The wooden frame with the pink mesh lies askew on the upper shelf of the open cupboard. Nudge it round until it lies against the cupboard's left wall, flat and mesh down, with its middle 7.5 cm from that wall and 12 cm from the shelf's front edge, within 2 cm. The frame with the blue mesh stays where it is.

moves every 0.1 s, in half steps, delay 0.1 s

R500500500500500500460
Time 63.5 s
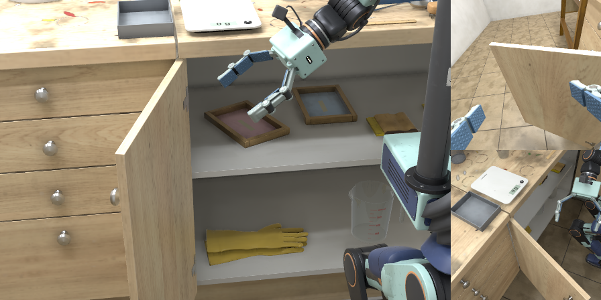C530 R498654574421554472463495593138e603549567

R496510506496498494460
R491526515491498483460
R488540523490500475460
R486548527490502471460
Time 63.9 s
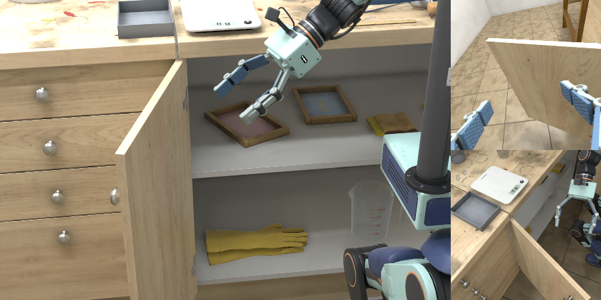C530 R497658576426559468462502593109e600550569

R486552529492506471460
R488556531496510468460
R490558531500516470460
R491562535504522472460
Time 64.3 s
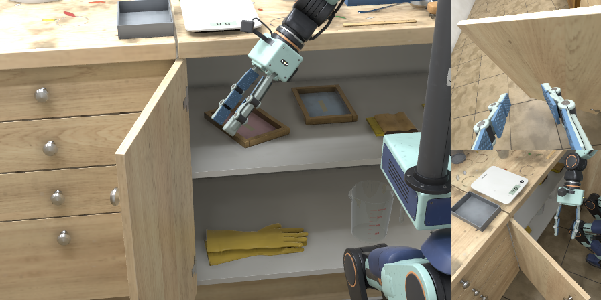C530 R494672583441575470472516595044e585554575

R493560537508524473460
R495560540510528475470
R497556542512530479500
R499556544515532481500
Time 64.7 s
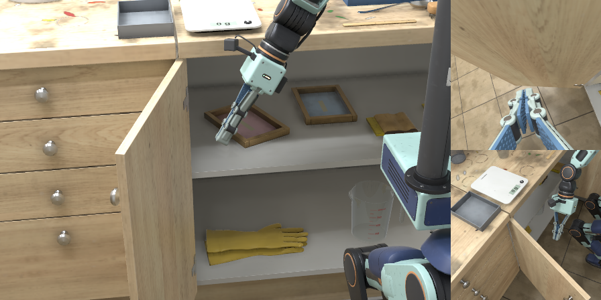C530 R493683591450585483491514599000e579557575

R499552546515532485500
R500550550515532487500
R504548552517532489500
R504548556518534493500
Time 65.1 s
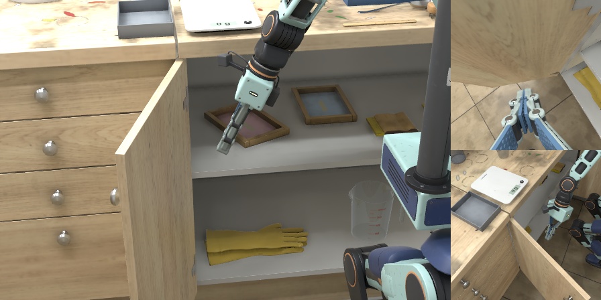C530 R493694601459591503515503599000e569561572

R506544560518534495500
R507542564518534497500
R507538564518534499500
R509538570518534501500
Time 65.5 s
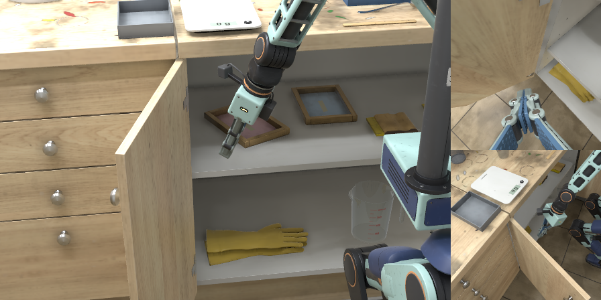C530 R494704614466591524539491591000e558568566

R509536572518532503500
R512534575519532507500
R512528575519532509500
R512528579519532509500
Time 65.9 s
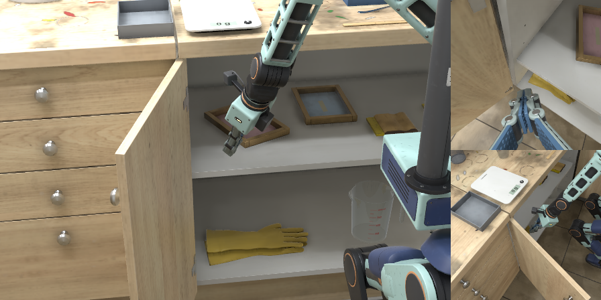C530 R497712630472586543561481577000e549576566

R510526581517532511500
R513524587517532515500e473542542
R512518585517530517500
R515518587517530517500
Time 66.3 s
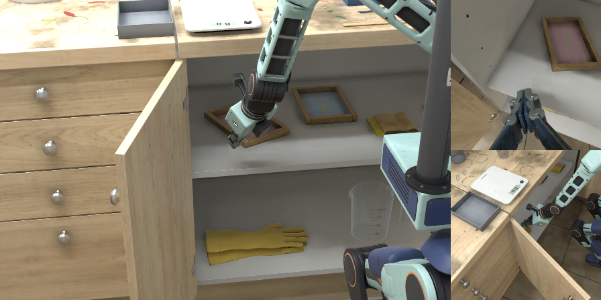C530 R499717648477576560579478557000e542585574

R515514591517528517500
R513514591515526519500
R515512593516526521500e483550541
R517510595516528523500e492548555
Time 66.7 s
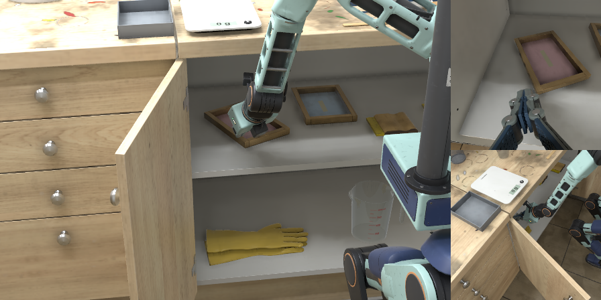C530 R502720668482566573592484536000e538595584

R515506589516524521500e501542564
R514504585513522519500e507538564
R511502569511518517500e510532555
R510502551509514513500e511524543
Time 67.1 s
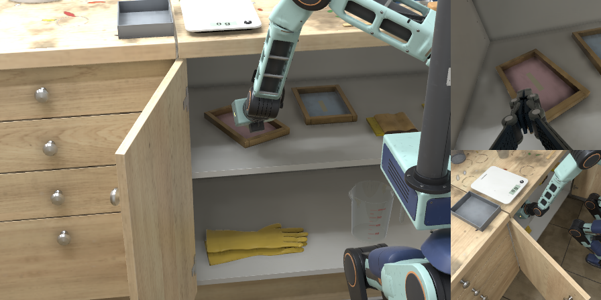C530 R506722687488555583598495518000e537604596

R504500530507508508500
R501500512502502504500
hold
hold
